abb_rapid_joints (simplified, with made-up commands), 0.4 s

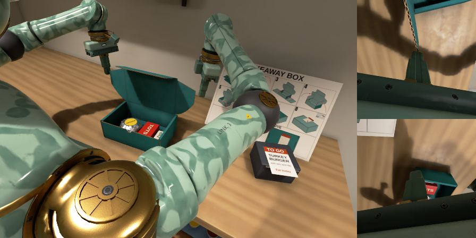R joints 99 29 -69 70 138 -137 -25, 588 -197 199, -1 9 -100, -89 -46 -3, 0. L joints 101 34 -73 78 140 -132 -19, 567 205 198, 0 -8 -100, -92 38 -3, 0. Torso joints 300. Base. Camera 2 -337 523, 75 28 -60, 40 -91 6
T_ROB_R: MoveAbsJ [98.9,28.5,-68.5,69.7,138.3,-136.8,-24.6], v10, fine, tool0;
T_ROB_R: g_MoveTo 0.0;
T_ROB_L: MoveAbsJ [100.8,33.7,-73.1,77.8,139.8,-132.1,-19.1], v10, fine, tool0;
T_ROB_L: g_MoveTo 0.0;
Set_torso [300.4];
Set_base [0.0,0.0,0.0];

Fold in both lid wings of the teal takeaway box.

T_ROB_R: MoveAbsJ [99.5,30.8,-70.9,77.5,139.7,-133.5,-16.2], v80, fine, tool0;
T_ROB_L: MoveAbsJ [102.2,35.4,-75.5,84.3,141.1,-129.4,-10.8], v80, fine, tool0;
